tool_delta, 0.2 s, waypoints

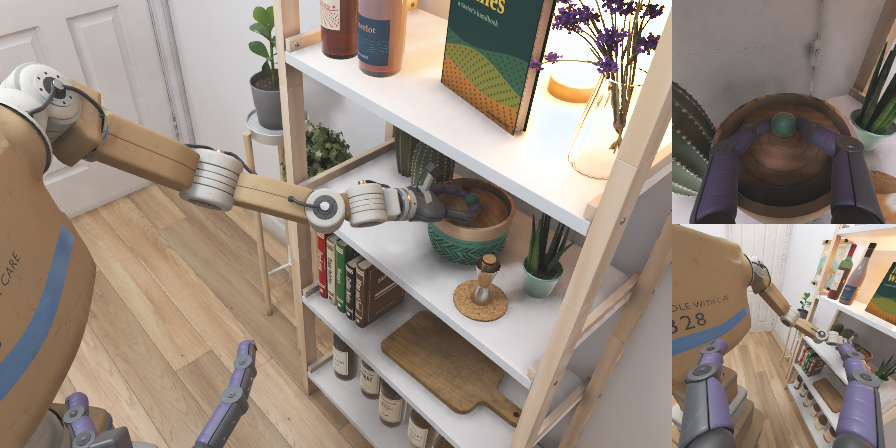R -150 426 287, -23 16 96, 96 -15 25, 126, tips 0 -74 146, 0 74 147. L 252 710 875, 88 28 39, 41 1 -91, 22, tips 0 19 145, 0 -19 146. Camera 826, -1 66 75, 100 1 0

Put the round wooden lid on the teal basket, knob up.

R500500500 L499500500500500500487t500501500i500501500
